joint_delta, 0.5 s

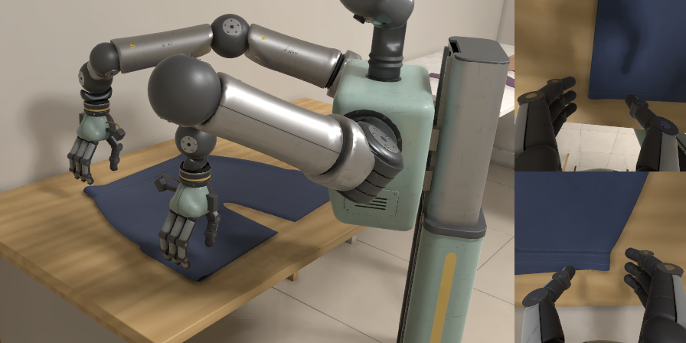R joints 110 -2 -138 45 -66 47 75, 703 -115 72, 1 0 -100, 43 90 1, 75, tips 0 -48 145, 23 45 147, 0 45 147, -23 45 147. L joints 124 38 -117 136 -68 14 -112, 381 164 59, 0 0 -100, -44 -90 0, 75, tips 0 48 145, 23 -45 147, 0 -45 147, -23 -45 147. Torso joints 578. Base. Camera 68 1277 721, 16 -91 -39, -98 -19 6

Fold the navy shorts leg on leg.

R502503505507499495502498t500503500i500500500m500500500r500500500 L500500500500500500500499t500499500i500500499m500500499r500500499 B500500500
